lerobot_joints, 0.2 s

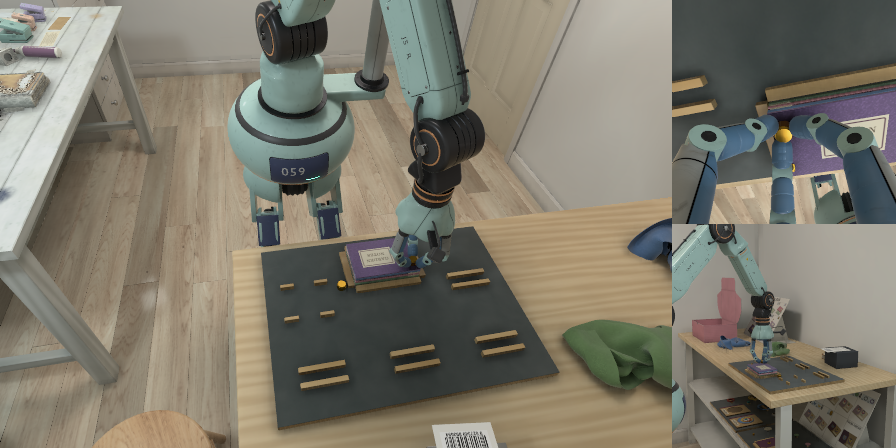R joints -19 28 108 -5 36 154, 426 156 55, 0 0 -100, -65 -76 0, 12, tips 0 -14 146, 11 7 147, -13 6 147. Torso joints 260. Base. Camera 848 -93 615, -68 16 -72, 19 98 4
{"j1.pos": -19.2, "j2.pos": 27.7, "j3.pos": 108.5, "j4.pos": -4.7, "j5.pos": 35.9, "j6.pos": 153.7, "grip.pos": 8, "thumb_x.pos": 0.0, "thumb_y.pos": -14.1, "thumb_z.pos": 146.2, "index_x.pos": 11.3, "index_y.pos": 7.4, "index_z.pos": 146.6, "middle_x.pos": -13.3, "middle_y.pos": 5.8, "middle_z.pos": 146.9, "t1.pos": 259.9, "forward.pos": 0.0, "left.pos": 0.0, "turn_left.pos": 0.0}

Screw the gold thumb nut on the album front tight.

{"j1.pos": -19.2, "j2.pos": 27.7, "j3.pos": 108.5, "j4.pos": -4.8, "j5.pos": 36.0, "j6.pos": 127.9, "grip.pos": 11, "thumb_x.pos": 0.0, "thumb_y.pos": -17.1, "thumb_z.pos": 146.2, "index_x.pos": 14.3, "index_y.pos": 8.4, "index_z.pos": 146.6, "middle_x.pos": -15.3, "middle_y.pos": 7.8, "middle_z.pos": 147.0, "t1.pos": 259.9, "forward.pos": 0.1, "left.pos": 0.1, "turn_left.pos": 0.0}
